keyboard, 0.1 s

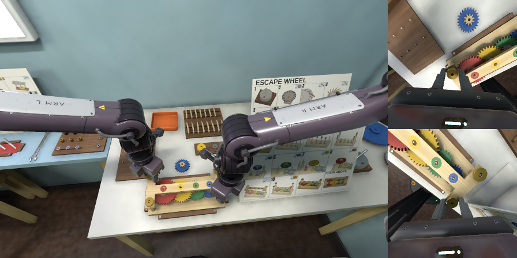R 94 570 220, 0 100 -1, 61 1 79, 32. L -149 570 282, -1 100 0, 84 0 -54, 32. Base. Head -6 49. Camera 667, 0 75 66, 100 0 0

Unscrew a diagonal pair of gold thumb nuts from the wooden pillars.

R> e13 L> e13
